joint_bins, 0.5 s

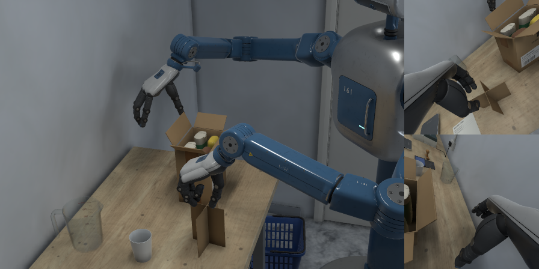R joints 36 73 -22 115 64 -77 31, 681 -492 232, 0 0 -100, 100 0 0, 136, tips 21 -15 175, 30 148 177, 6 149 178, -18 150 173, -40 147 146. L joints 76 35 -72 100 72 -65 14, 762 21 192, 0 -1 -100, -65 76 0, 33, tips 21 -39 177, 34 -94 178, 9 -94 178, -14 -57 94, -30 -55 85. Torso joints 446. Camera 1319 1247 1165, -37 -79 -48, -89 44 -5

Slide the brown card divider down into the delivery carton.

128 128 128 128 128 128 128 255 128 128 128 128 128 128 128 128 128 128 128 128 128 128 128 124 125 127 121 131 132 116 42 128 124 128 128 134 128 128 133 128 128 128 128 128 128 128 128
